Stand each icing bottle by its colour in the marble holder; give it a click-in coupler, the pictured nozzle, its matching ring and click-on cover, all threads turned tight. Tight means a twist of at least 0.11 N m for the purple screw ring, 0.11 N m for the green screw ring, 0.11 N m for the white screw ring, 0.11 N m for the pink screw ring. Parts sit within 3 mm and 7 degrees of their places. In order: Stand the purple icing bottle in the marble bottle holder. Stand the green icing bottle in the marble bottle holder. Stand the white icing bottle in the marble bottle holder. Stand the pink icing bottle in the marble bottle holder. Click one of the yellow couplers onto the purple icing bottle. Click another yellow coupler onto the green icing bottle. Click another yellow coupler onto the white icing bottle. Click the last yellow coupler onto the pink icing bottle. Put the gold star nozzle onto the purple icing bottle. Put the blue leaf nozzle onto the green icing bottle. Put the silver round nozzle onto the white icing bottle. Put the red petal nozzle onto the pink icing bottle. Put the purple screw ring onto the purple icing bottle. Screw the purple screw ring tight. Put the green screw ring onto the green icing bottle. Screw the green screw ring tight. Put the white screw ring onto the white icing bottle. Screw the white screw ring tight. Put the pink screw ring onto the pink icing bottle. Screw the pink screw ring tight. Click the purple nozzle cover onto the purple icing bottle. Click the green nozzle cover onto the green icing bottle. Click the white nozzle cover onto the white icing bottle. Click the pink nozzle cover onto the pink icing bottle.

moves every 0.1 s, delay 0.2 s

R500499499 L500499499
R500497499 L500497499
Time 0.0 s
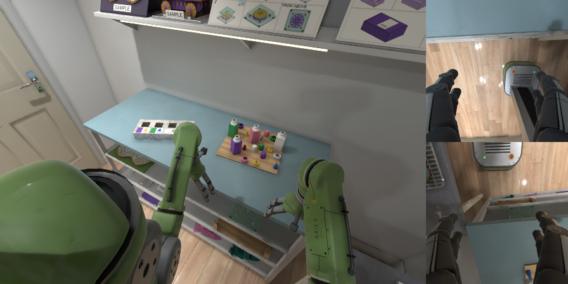C543 R562651310500600500416500554126t518426647i518574647m482574647r482426647e552610237 L480650345500600500584500445126t518574647i518426647m482426647r482574647e468615273 E534543

R500490499e500491500 L500490499e500491500
R500481498e500483500 L500481498e500482500
R500476498e500478500 L500475498e500478501
R500477498e500478500 L500476498e500479501
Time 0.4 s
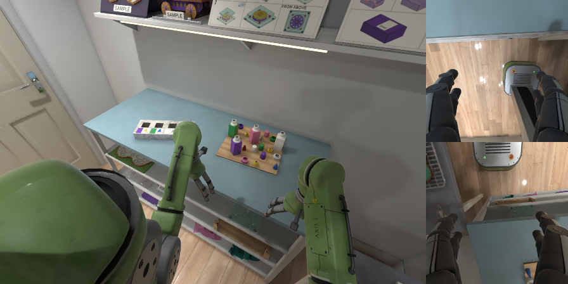C543 R562650310500600500416500554126t518426647i518574647m482574647r482426647e552611237 L480650345500600500584500445126t518574647i518426647m482426647r482574647e468615273 E534543

R500481499e500480500 L500481499e500480500
R500488499e500487500 L500488499e500487500
R500496499 L500496499e500495499
hold
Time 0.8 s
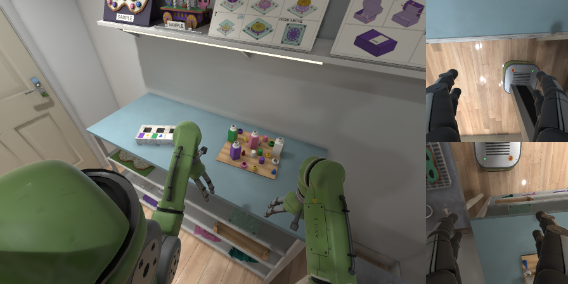C543 R562650311500600500416500554126t518426647i518574647m482574647r482426647e552611237 L480650345500600500584500445126t518574647i518426647m482426647r482574647e468615274 E534543

hold
hold
hold
B501502501
B505506506
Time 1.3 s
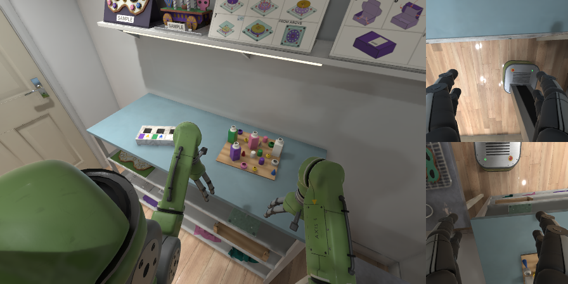C543 R562650310500600500416500554126t518426647i518574647m482574647r482426647e552610237 L480650345500600500584500445126t518574647i518426647m482426647r482574647e468614273 E534543

B511512512
B517520518
B522527524
B527533529
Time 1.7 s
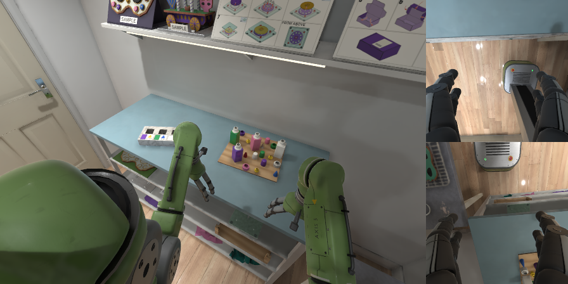C543 R562650311500600500416500554126t518426647i518574647m482574647r482426647e552610241 L480650346500600501584500445126t518574647i518426647m482426647r482574647e467614276 E534543

B531538534
B535543539
B538547543
B540550545
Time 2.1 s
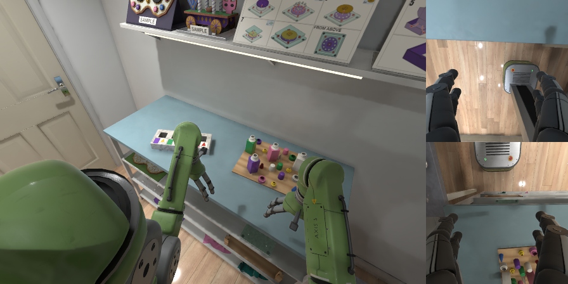C543 R562650311500600500416500554126t518426647i518574647m482574647r482426647e552610238 L479650345500600500584500446126t518574647i518426647m482426647r482574647e467614274 E534543

B542553548
B543555549
B544556550
B543555549
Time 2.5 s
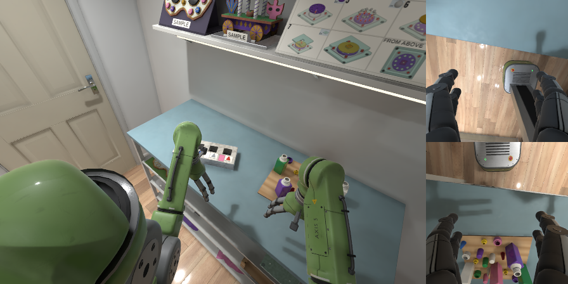C543 R562650311500600500416500554126t518426647i518574647m482574647r482426647e552610238 L479650345500600500584500445126t518574647i518426647m482426647r482574647e467614274 E534543

B543554548
B541552546
B539549544
B535544540
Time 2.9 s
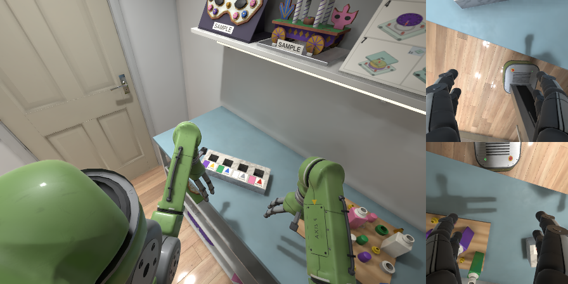C543 R562650310500600500416500554126t518426647i518574647m482574647r482426647e551610241 L479650345500600500584500445126t518574647i518426647m482426647r482574647e465614275 E534543

B532539536
B528534532
B524529527
B519523521
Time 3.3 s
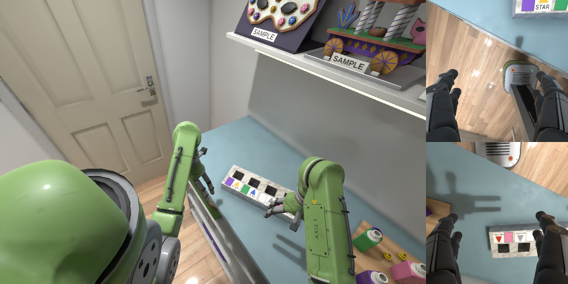C543 R562650310500600499416500554126t518426647i518574647m482574647r482426647e553610235 L480650344500600500584500445126t518574647i518426647m482426647r482574647e468614271 E534543

B514516514
B508509508
hold
hold
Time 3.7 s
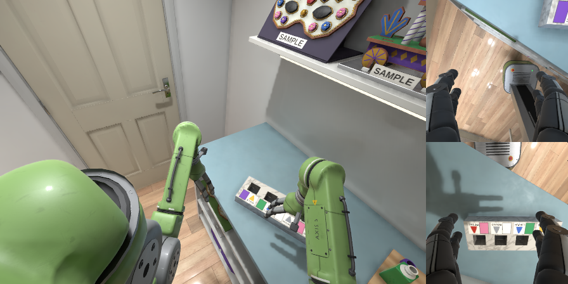C543 R562650309500600499416500554126t518426647i518574647m482574647r482426647e553610235 L480650344500600500584500445126t518574647i518426647m482426647r482574647e468614271 E534543

hold
hold
hold
hold
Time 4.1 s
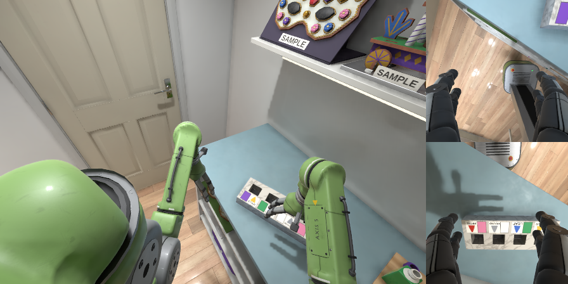C543 R562650310500600500416500554126t518426647i518574647m482574647r482426647e552610237 L480650345500600500584500445126t518574647i518426647m482426647r482574647e467614273 E534543

hold
hold
hold
hold
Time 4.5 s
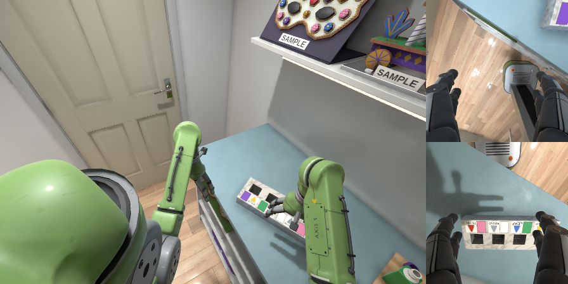C543 R562650310500600500416500554126t518426647i518574647m482574647r482426647e552610237 L480650345500600500584500445126t518574647i518426647m482426647r482574647e468614273 E534543

E495500
E474501
E443503
E409505
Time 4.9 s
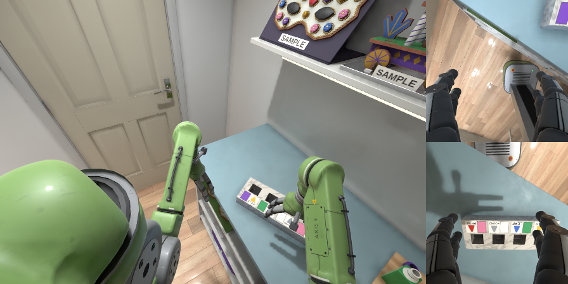C543 R561650311500600500416500554126t518426647i518574647m482574647r482426647e552610238 L479650345500600500584500446126t518574647i518426647m482426647r482574647e467614273 E534543

E385506
E376506
E386505
E413504
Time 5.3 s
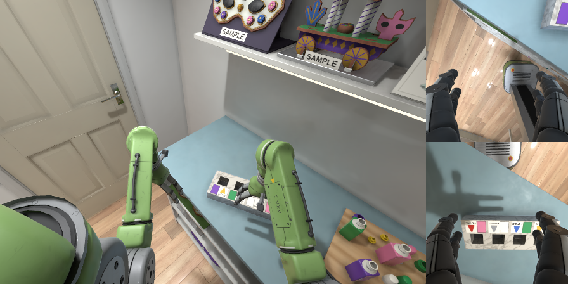C544 R531650326500600500403500525126t518426647i518574647m482574647r482426647e545610253 L443650332500600500597500475126t518574647i518426647m482426647r482574647e454614261 E516544

E449502
hold
hold
hold
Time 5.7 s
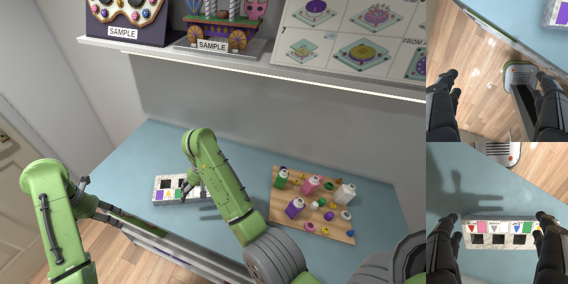C545 R490649330500600500401500486126t518426647i518574647m482574647r482426647e530609268 L405649302500600500599500514126t518574647i518426647m482426647r482574647e443613240 E493545

hold
hold
hold
R511500499500499500500t500504500i500496500m500496500r500504500
R523501500500498500500t500509500i500491500m500491500r500509500e510505495
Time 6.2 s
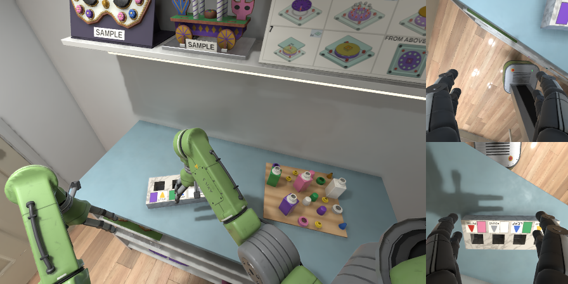C545 R484649329500600500402500481126t518426647i518574647m482574647r482426647e528609270 L401649297500600500598500519126t518574647i518426647m482426647r482574647e442613237 E490545

R535502502500497500500t500512500i500488500m500488500r500511500e515508493
R545502503500496500500t500510500i500489500m500489500r500511500e517508492
R551502505500496500500t500507500i500489500m500489500r500511500e518508492
R553503506500496500500t500505500i500489500m500489500r500511500e517506493
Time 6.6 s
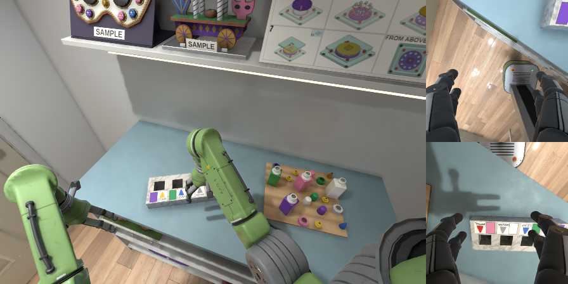C545 R495650330500600500403500478110t518437647i518563647m482563647r482436647e532611268 L401649297500600500598500519126t518574647i518426647m482426647r482574647e442613237 E490545

R554504507500495499500t500505500i500489500m500489500r500511500e515506495
R554504508500494499500t500506500i500489500m500489500r500511500
R554504508500494499500t500507500i500489500m500489500r500511500
R554503507500495499500t500508500i500489500m500489500r500511500
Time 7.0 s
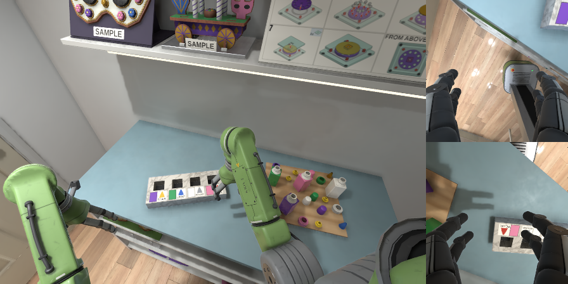C545 R518651334499600500404499471090t518444647i518550647m482550647r482449647e540613265 L401648297500600500598500519126t518574647i518426647m482426647r482574647e442613238 E490545

R554502504500495499500t500509500i500496500m500496500r500504500e511502500
R555499503501495499500t500509500i500495500m500495500r500505500e511502502
R555496500501495499500t500509500r500504500e511498502
R554494497500495499500t500498500r500502500e511496502
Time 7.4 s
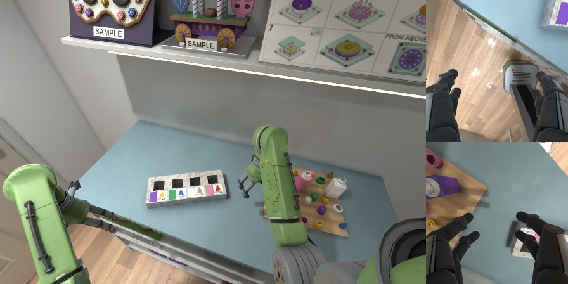C545 R541652337499600500407499463070t518454647i518540647m482540647r482459647e545614264 L401648297500600500598500519126t518574647i518426647m482426647r482574647e442613238 E490545

R552493493500495499500t500510498i500481496m500481496r500520496e511496502
R549493491500495499500t500502500i500499500m500499500r500501500e510497501
R542495489500496499500t500505500i500502500m500502500r500498500e509498499
R533496488500497499500e507498498
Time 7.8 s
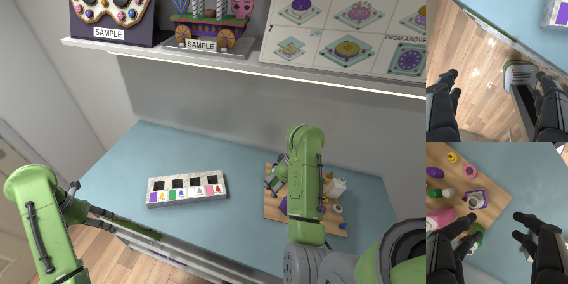C545 R564650336499600500410499456053t518462646i518530646m482530646r482470646e550613264 L401649297500600500598500519126t518574647i518426647m482426647r482574647e442613238 E490545

R524497490500498499500e505498498
R517497492e503500499
R508498495
R502499498
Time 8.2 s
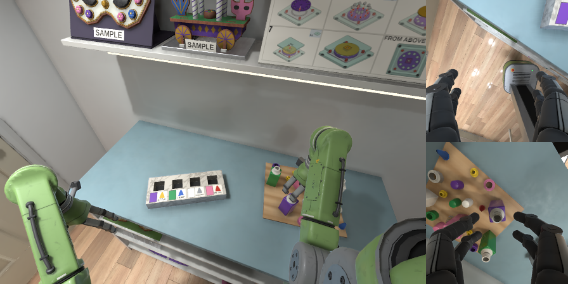C545 R577649332499600500412499453057t518463647i518536647m482536647r482464647e553613264 L401649297500600500598500519126t518574647i518426647m482426647r482574647e442614238 E490545

hold
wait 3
R500499498
hold
hold
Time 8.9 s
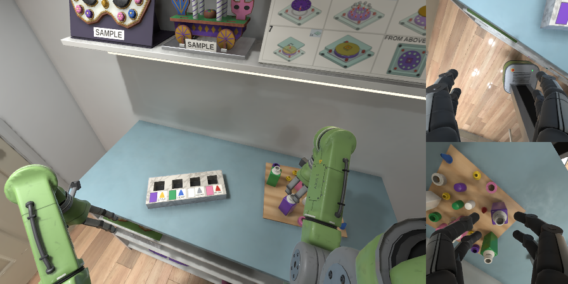C545 R578649331500600500412500453057t518463647i518536647m482536647r482463647e553613263 L401649297500600500598500519126t518574647i518426647m482426647r482574647e442614238 E490545

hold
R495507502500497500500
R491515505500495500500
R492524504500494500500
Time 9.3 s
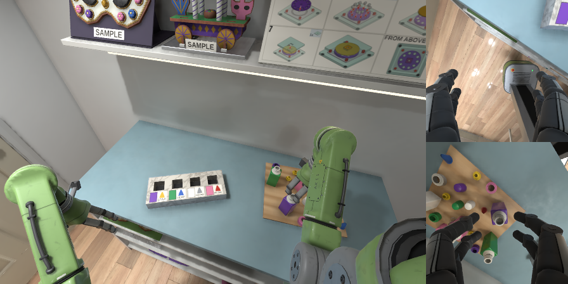C545 R578649331500600500412500453057t518463647i518536647m482536647r482463647e553613263 L401649297500600500598500519126t518574647i518426647m482426647r482574647e442614238 E490545

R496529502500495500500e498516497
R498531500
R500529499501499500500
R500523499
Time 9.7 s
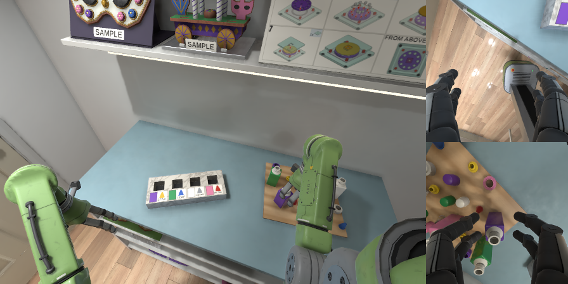C545 R575660333500600499416499446057t518463647i518536647m482536647r482463647e553618263 L401649297500600500598500519126t518574647i518426647m482426647r482574647e442613238 E490545

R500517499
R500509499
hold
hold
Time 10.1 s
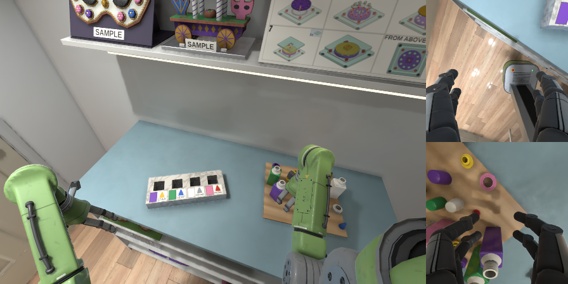C545 R575669333500600500416500445057t518463647i518536647m482536647r482463647e552625262 L401649297500600500598500519126t518574647i518426647m482426647r482574647e442613238 E490545

R500490499
R500480499500501500500
R500474499
R500472498
